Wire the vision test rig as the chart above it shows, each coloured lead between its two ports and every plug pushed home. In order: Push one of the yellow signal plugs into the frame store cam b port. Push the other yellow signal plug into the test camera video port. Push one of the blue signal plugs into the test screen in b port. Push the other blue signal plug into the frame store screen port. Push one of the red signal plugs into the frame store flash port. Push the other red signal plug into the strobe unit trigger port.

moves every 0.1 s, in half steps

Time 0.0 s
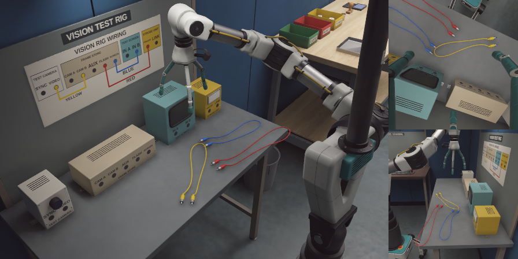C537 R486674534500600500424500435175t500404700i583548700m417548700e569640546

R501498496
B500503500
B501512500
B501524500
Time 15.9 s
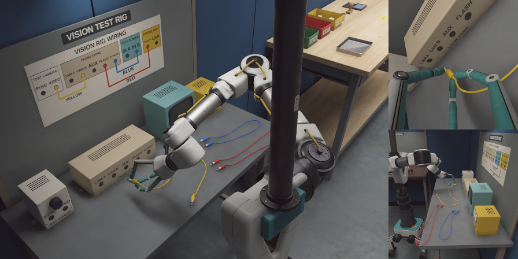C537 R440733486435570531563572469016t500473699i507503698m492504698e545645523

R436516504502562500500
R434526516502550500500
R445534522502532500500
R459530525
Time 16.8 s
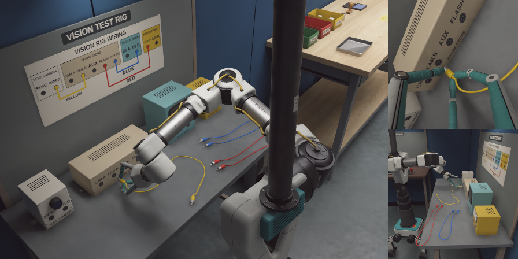C537 R428740492447569548551572453016t500473699i507503698m492504698e523653515

hold
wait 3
R491496504497500495500
R482494511493502493500
R475492516493502493500e498494498
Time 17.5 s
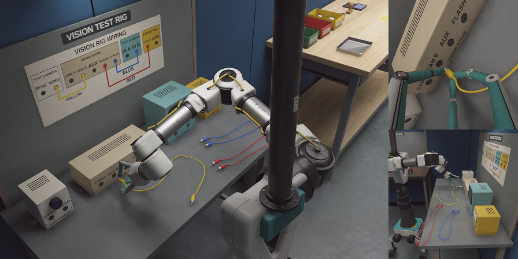C537 R426740493449572547553569451016t500473699i507503698m492504698e523653516

R477494516495502495500
R481494513496500497500
R486496510
R490494508500498500500
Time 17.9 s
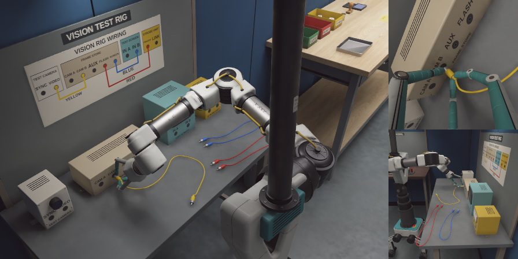C537 R423739496451574546554567450016t500473699i507504698m492504698e523653515

R490494508
hold
hold
hold
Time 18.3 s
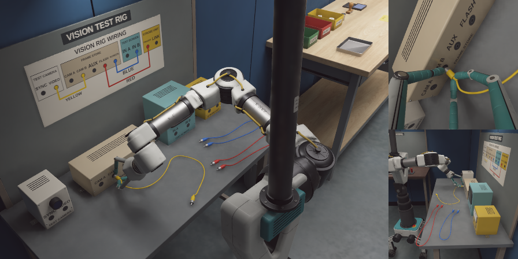C537 R423739496450574545555567450018t500473699i507506698m492506698e523653515

hold
hold
hold
hold
R493498507
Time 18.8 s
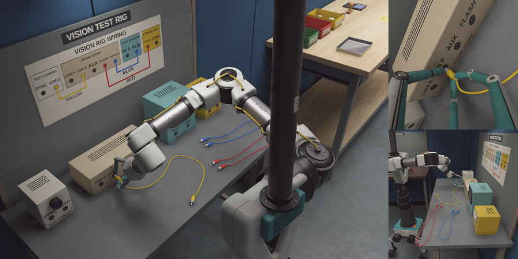C537 R423739496450574545555567450018t500473699i507506698m492506698e523653515

R488496510
R485494514
R485494516
R483494517
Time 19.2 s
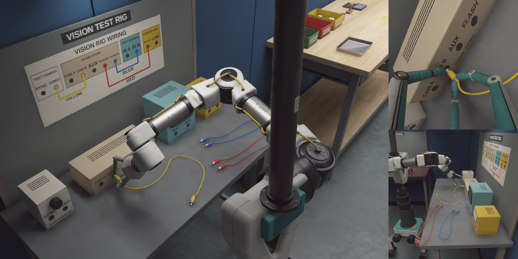C537 R422738497450574545555567450021t500473699i507509698m492510699e523653516

R482494519i484491493m517491493
Ri484489493m517489493
R490498510
R498504502502500502500t500498501
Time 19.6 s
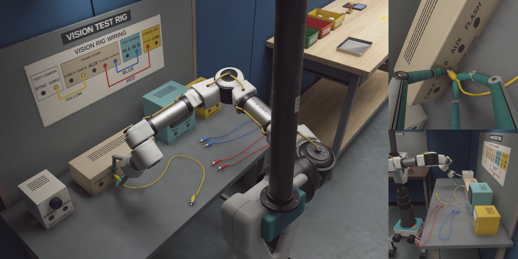C537 R421738498451575545555567450022t500474699i507510698m492511699e523653516

R503510493t500497502
R505510493
Rt500501500i484493494m517493494
Rt500502499i483497494m516497494
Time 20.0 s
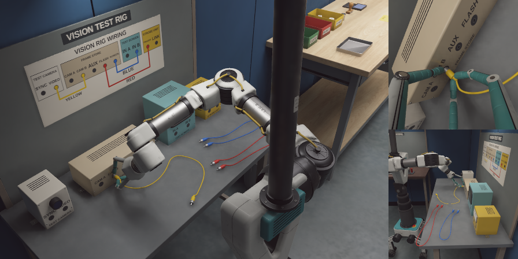C537 R421739497450574545555567450018t500472701i507505697m492505698e523654516

hold
hold
hold
hold
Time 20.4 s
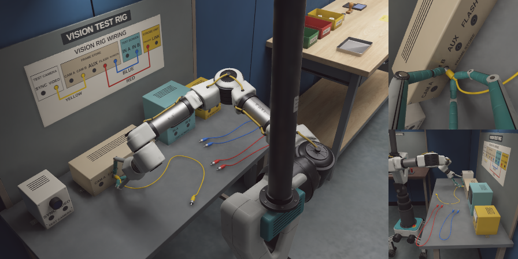C537 R421739497450574545555567450017t500474700i507505697m492505698e523654516

Ri509505500m494504500
Ri513507499m490506500
Ri512507499m488507500
Ri505503501m495502501
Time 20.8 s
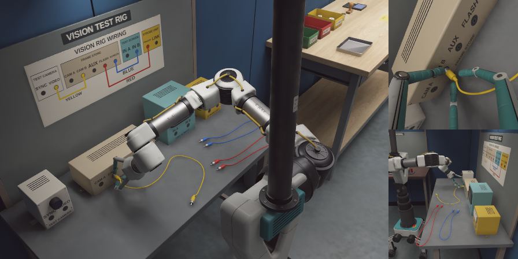C537 R421739498450574545554567450032t500474700i518511696m483511698e523654516

Ri497498502m502498501
Ri495496503m505496502
Ri495497502m504497501
hold
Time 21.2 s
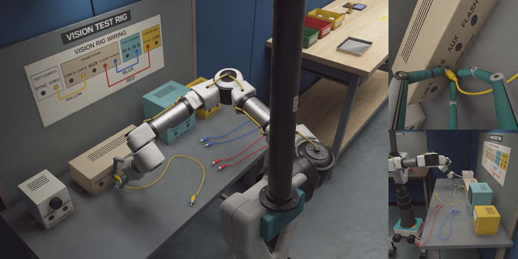C537 R421739498450574545554567450027t500474700i515509699m486508700e523654516

Ri499499500
R499498496
hold
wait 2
R510480490
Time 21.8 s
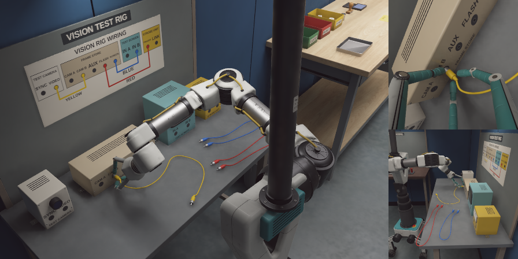C537 R421739497450574545554567450026t500474700i514508699m486508700e523654516

R522464482500496500500e516472503
R541450477500482500500e553462522
R559454478502462500500e589468537
R569466488502446500500e625478550
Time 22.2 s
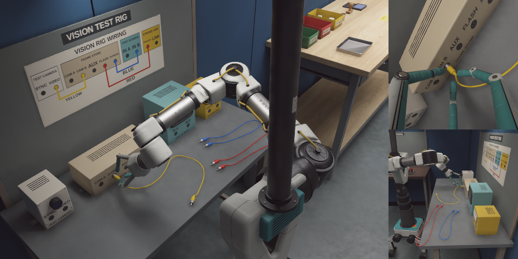C537 R426734495447574542557568454026t500474700i514508699m486508700e531648519

R570480495502436500500
R565492498500432500500
R561498499500430502500
R558502503500430502500e638506522
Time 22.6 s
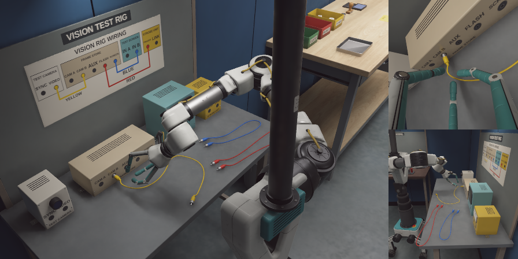C537 R438731492434573516571568484026t500474700i514508699m486508700e556647527

R555502502498432502500e620496512
R548498503498438502500e602504507
R540496503497444504500e594546509
R536496505499448504500e589592513
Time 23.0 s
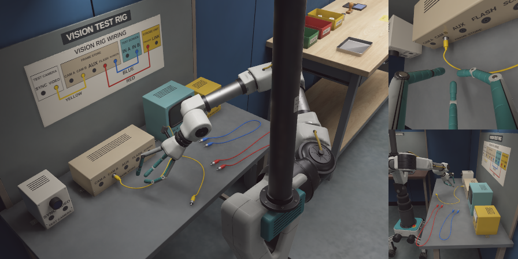C537 R447731491432573492572568508026t500474700i514508699m486508700e575648528

R540500505499442504500e582618509
R546500504499436504500e569612503
R550502503499432504500
R551502501497430504500
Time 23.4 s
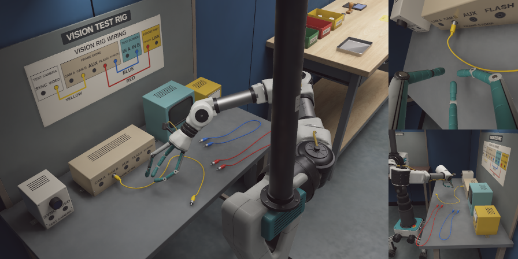C537 R456731491440572466563569536026t500474700i514508699m486508700e586666529

R551502499497428504500
R553502498497426504500
R559506499498426502500
R565510498498428502500
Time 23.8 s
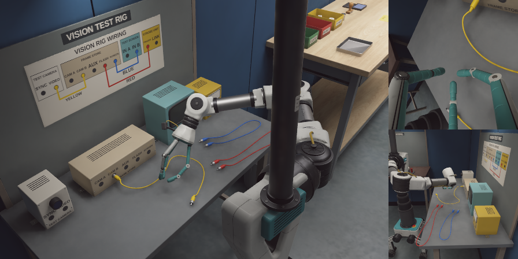C537 R467732490459570442540571558026t500474700i514508699m486508700e585674529

R574518497498432502500e477514502
R582524495500436502500
R574526495500448500500
R558520495500462500500
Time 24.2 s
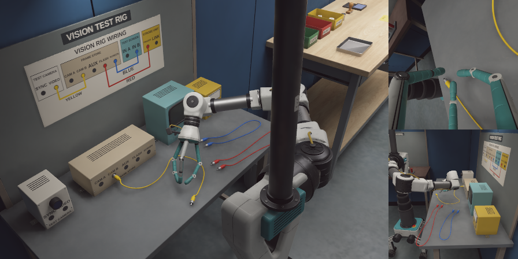C537 R482736489484569430515572568026t500474700i514508699m486508700e583676529

R533512496500478498500
hold
R505500497500496498500
hold
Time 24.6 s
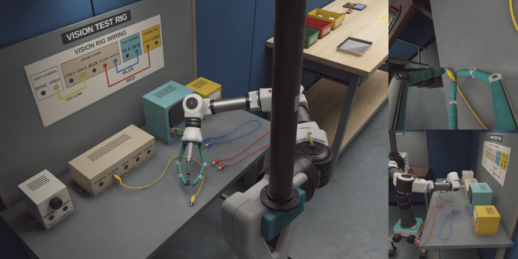C537 R487738489491569428508572569026t500474700i514508699m486508700e582677530

hold
R506504487500506500500
R513512474500512500500
R523522462500520500500
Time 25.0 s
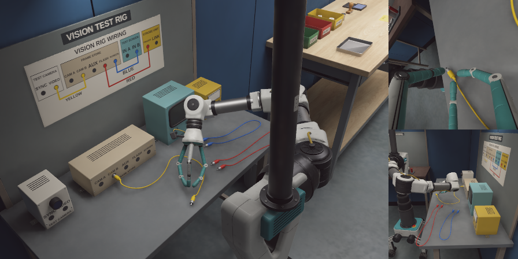C537 R488739488490569429510572569026t500474700i514508699m486508700e584678529

R525528456500522500500
R519532465500518500500
R510532478
R504526489500504500500
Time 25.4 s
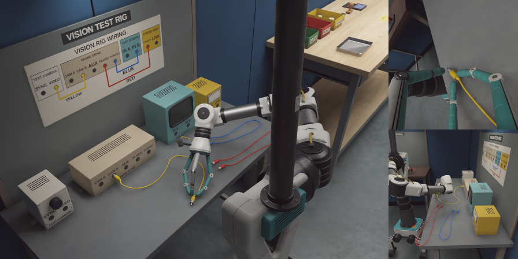C537 R491745481482569430518572567026t500474700i514508699m486508700e592680528

R501520494
hold
hold
Ri500503501m500503501
Ri500504502m500505501
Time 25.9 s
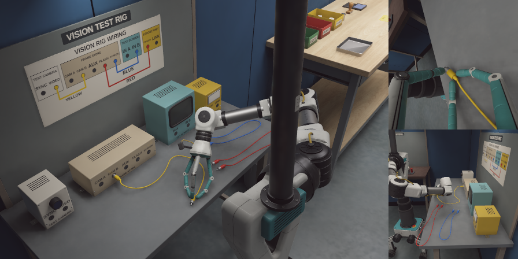C537 R491747481481569430518572567024t500474700i513506699m487506699e592681527

Ri500506503m501507502
Ri487497499m514497498
Ri476490490m525491490
Ri480491490m519491491
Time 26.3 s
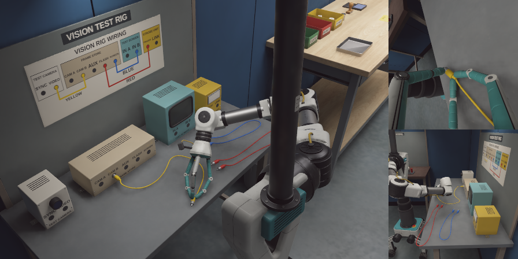C537 R491747481481569430518572567015t500474700i508501698m493502698e592681527

Ri481497492m517496492
Ri482502494m517500494
Rm517500494
hold
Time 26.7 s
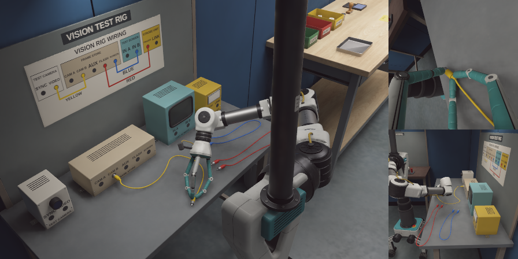C537 R491747481481569430518572567015t500474700i507502698m493503697e592681527

Rm517497494
hold
hold
R493480495e500490502
R485460491500502500500e495484503
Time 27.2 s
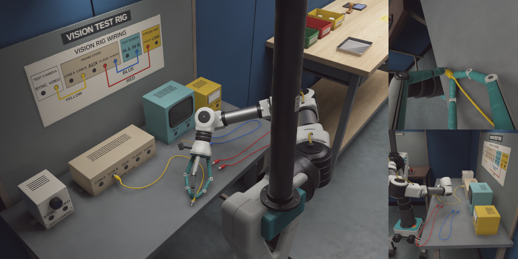C537 R491747481481569430518572567015t500474700i507502698m492503698e592681528

R464436483500510500500e487472506
R448426474500520498500e487472506
R427440466500538498500e489478504
R416464458498552498500e491488502
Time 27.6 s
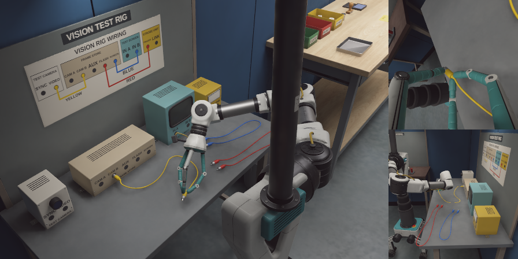C537 R484737478476569432524572565015t500474700i507503698m492503698e589676529

R411484455498562498500
R409490453496566497500
R407492454498568498500
R409496453498568500500
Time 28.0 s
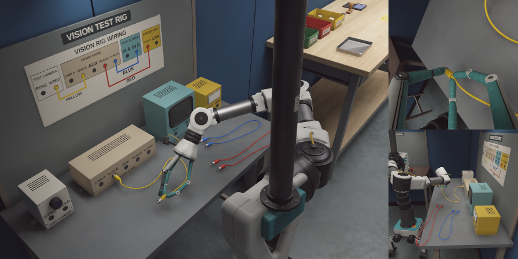C537 R467734472455570444547572551015t500474700i507503698m492503698e585673530

R417494456498562500500e432430504
R426494458496554499500e419406499
R436494464496548499500e410390491
R441498467498544500500e409416487
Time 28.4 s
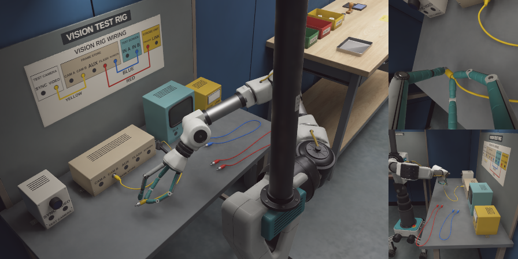C537 R451734466438569463563572530015t500474700i507503698m492503698e570657530

R443498467498542498500e413458488
R443496467498542498500e418506491
R431496465498550498500e404532490
R416494460498560500500e374542477
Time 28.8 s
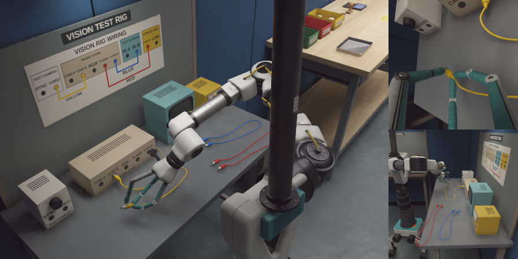C537 R440734461432570478569571512015t500474700i507503698m492503698e553654527

R403492455498566502500e347540457
R397492452497570504500e334534439
R397492450497570504500e330528418
R400494449498570502500e334524400
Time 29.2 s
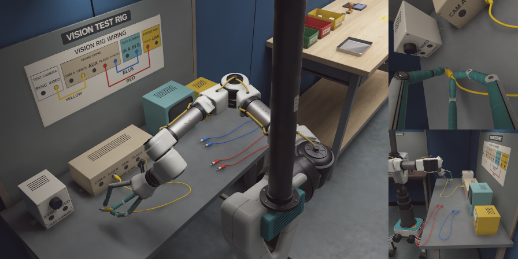C537 R421733455428569508567571480015t500474700i507503698m492503698e525661517

R400496449498570502500e342522385
R399500453498568502500e355524371
R400512467498560502500e384528381
R406526489500548502500
